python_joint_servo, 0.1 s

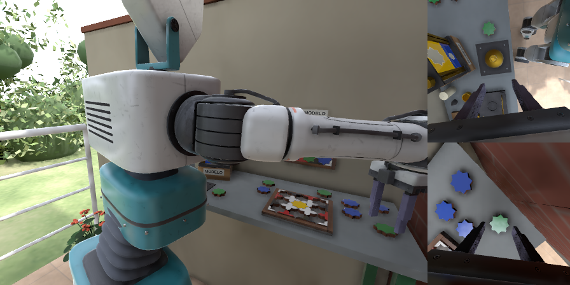R joints 86 47 -91 58 -90 85 -133, 570 -416 40, 0 1 -100, -58 -81 0, 71. L joints 102 71 -77 135 110 -104 -5, 298 267 190, 0 0 -100, -95 -30 0, 70. Torso joints 377. Base. Camera -179 -454 390, 67 71 -22, 73 -69 2
right.servo_j([1.499, 0.827, -1.589, 1.018, -1.566, 1.486, -2.328])
right.gripper.move(0.071)
left.servo_j([1.775, 1.233, -1.346, 2.355, 1.921, -1.811, -0.089])
left.gripper.move(0.070)
torso.move(0.377)
base.move(0.000, 0.000, 0.000)

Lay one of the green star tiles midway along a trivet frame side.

right.servo_j([1.496, 0.821, -1.592, 1.003, -1.576, 1.477, -2.353])
